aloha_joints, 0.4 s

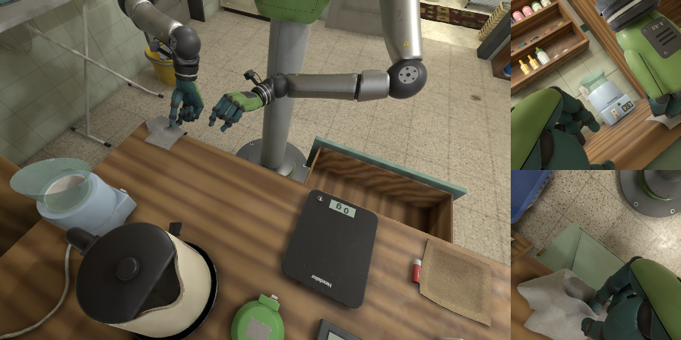R joints 44 45 -64 115 39 -86 -113, 518 -206 882, 84 -9 -53, -53 6 -85, 0, tips 15 36 125, 16 59 125, 6 43 74, -10 40 66, -21 39 59. L joints 50 27 -101 107 -50 -60 105, 494 -73 902, 68 -39 -62, -53 31 -78, 23, tips 15 -20 124, 15 -73 126, 6 -43 75, -10 -41 66, -21 -40 59. Camera 912 172 1388, -53 -16 -83, -33 94 2
[0.878, 0.468, -1.754, 1.872, -0.875, -1.046, 1.826, 0.24, 0.015, -0.020, 0.124, 0.015, -0.073, 0.126, 0.006, -0.043, 0.075, -0.010, -0.041, 0.066, -0.021, -0.040, 0.059, 0.765, 0.787, -1.111, 2.006, 0.683, -1.507, -1.967, 0.00, 0.015, 0.036, 0.125, 0.016, 0.059, 0.125, 0.006, 0.043, 0.074, -0.010, 0.040, 0.066, -0.021, 0.039, 0.059]

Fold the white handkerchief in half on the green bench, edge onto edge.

[0.878, 0.469, -1.754, 1.872, -0.875, -1.046, 1.827, 0.24, 0.015, -0.020, 0.124, 0.015, -0.073, 0.126, 0.006, -0.043, 0.074, -0.010, -0.041, 0.065, -0.021, -0.040, 0.060, 0.760, 0.786, -1.115, 2.001, 0.674, -1.499, -1.965, 0.00, 0.015, 0.044, 0.125, 0.016, 0.051, 0.126, 0.006, 0.044, 0.073, -0.010, 0.040, 0.066, -0.021, 0.039, 0.059]
